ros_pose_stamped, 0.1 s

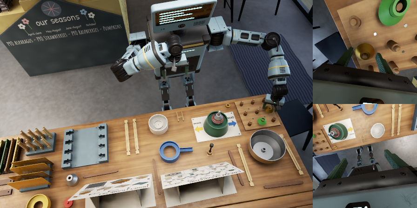R 357 -78 495, 0 0 -100, 0 -100 0, 110. L 412 564 36, 0 1 -100, -49 -87 0, 68. Base. Camera 1189 -226 1469, -56 2 -83, 15 98 -8
right_pose: {position: {x: 0.3568, y: -0.0777, z: 0.4946}, orientation: {x: -1.000, y: 0.000, z: 0.000, w: 0.001}}
right_gripper: {position: 0.1100}
left_pose: {position: {x: 0.4118, y: 0.5641, z: 0.0356}, orientation: {x: -0.968, y: 0.252, z: 0.002, w: 0.002}}
left_gripper: {position: 0.0681}
base: {forward: 0.0000, left: 0.0000, turn_left: 0.000}

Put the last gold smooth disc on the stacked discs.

right_pose: {position: {x: 0.3568, y: -0.0778, z: 0.4947}, orientation: {x: -1.000, y: 0.000, z: 0.000, w: 0.001}}
left_pose: {position: {x: 0.4104, y: 0.5638, z: 0.0276}, orientation: {x: -0.968, y: 0.252, z: 0.001, w: 0.003}}
base: {forward: -0.0002, left: -0.0002, turn_left: 0.000}
